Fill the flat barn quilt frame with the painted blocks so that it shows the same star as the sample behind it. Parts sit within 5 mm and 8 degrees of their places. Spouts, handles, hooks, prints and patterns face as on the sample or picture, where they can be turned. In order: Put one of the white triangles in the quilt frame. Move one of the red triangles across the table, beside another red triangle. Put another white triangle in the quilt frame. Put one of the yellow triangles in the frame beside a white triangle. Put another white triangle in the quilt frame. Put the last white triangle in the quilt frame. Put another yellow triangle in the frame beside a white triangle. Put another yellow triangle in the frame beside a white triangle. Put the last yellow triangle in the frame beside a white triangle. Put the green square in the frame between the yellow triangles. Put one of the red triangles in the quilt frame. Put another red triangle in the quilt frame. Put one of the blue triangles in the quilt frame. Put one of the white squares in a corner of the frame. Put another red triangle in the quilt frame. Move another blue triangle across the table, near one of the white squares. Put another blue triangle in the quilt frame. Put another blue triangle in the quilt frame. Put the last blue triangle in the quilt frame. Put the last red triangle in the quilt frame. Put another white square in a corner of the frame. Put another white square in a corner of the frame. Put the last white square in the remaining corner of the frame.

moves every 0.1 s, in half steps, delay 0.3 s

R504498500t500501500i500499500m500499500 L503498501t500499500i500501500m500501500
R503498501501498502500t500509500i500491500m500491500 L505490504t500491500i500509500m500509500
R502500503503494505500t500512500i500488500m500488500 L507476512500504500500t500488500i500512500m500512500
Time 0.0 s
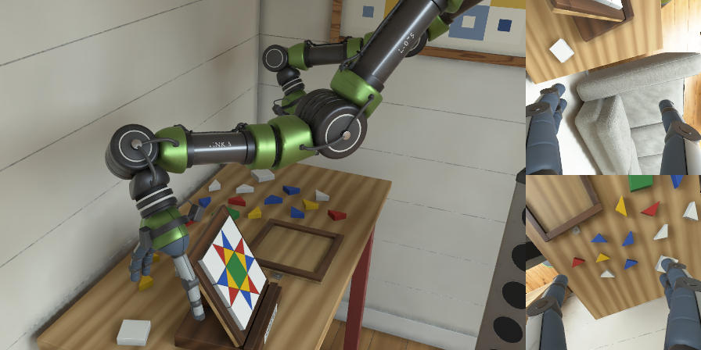C526 R529663621500600500426500568126t500425646i512574647m488574647e596582607 L468652438500600500574500432126t500575645i512426647m488426647e536595483

R497500506505490513500t500511500i500489500m500489500 L509466527499510503500t500489500i500511500m500511500
R485498511509488523500t500510499i500490499m500490499 L509462543497518506500t500489500i500511500m500511500
R480496514513484530500t500511500i500489500m500489500 L513468562495528507500t500489500i500511500m500511500
R478496518515478533500t500511500i500489500m500489500 L515476581494536510500t500489500i500511500m500511500
R487498517515470530500t500512500i500488500m500488500 L524484600493540509500t500489500i500511500m500511500
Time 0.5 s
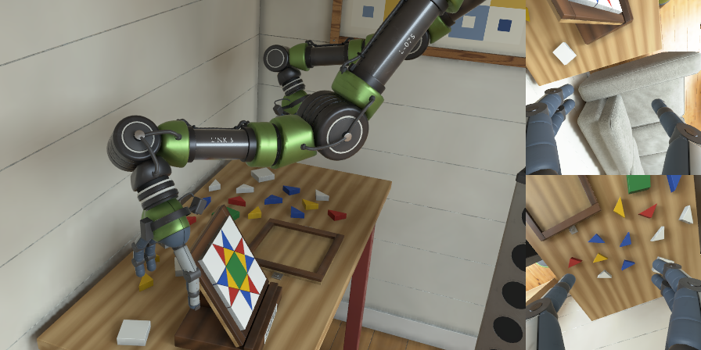C526 R529664622496600502424496565107t500437646i512561647m488561647e597584607 L469649441500600500572500430107t500563646i512439647m488439647e537596484

R499498514517462525500t500511500i500489500m500489500 L535490614494542506500t500489500i500511500m500511500
R511498510518458519500t500503500i500498500m500498500 L547494623497544502500t500498500i500502500m500502500
R520498507518456515500t500514499i500490500m500490500 L555496625498544501500t500487499i500510500m500510500
R526498505516456511500t500502500i500499500m500499500 L561498624500544500500t500499500i500501500m500501500
R531498505517454509500t500513498i500489499m500489499 L567498623500542500500t500488498i500510499m500510499
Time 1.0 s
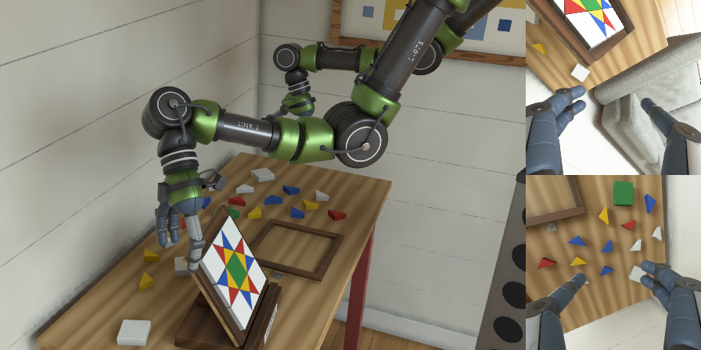C526 R525663625474596509416474548073t500454646i512545647m488545647e606592604 L472645459493600496551500414075t500546646i512455647m488455647e548604494

R535498505516454504500t500497500i500500499m500500499 L574498619499542498500t500501500i500501500m500501500
R540498504517454502500i500501500m500501500 L579498616501542497500
R544498504518454499500 L585498610501542497500
R549500501517452497500 L593498603501542497500
R556500500517452493500 L600498595501542497500
